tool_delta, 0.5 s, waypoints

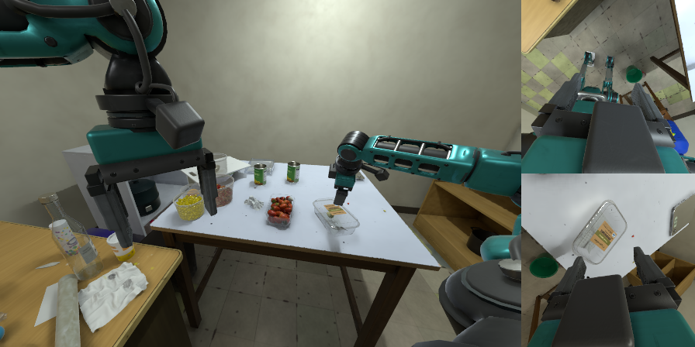R 275 299 526, 19 87 46, 33 -50 80, 90. L -120 151 191, 0 100 0, 82 0 57, 94. Camera 483, 0 41 91, 100 0 0

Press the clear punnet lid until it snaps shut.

done
